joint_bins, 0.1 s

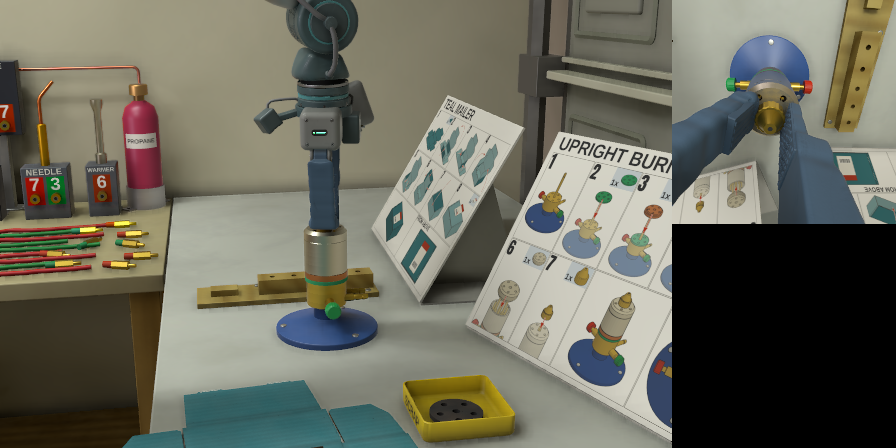R joints 13 45 89 6 44 19, 642 -127 154, 5 6 -100, 60 80 8, 24. Torso joints 229. Base. Camera 98 -1012 427, 52 82 -26, 84 -54 -1

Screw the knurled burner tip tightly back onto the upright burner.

128 128 128 125 126 169 0 128 128 128 128
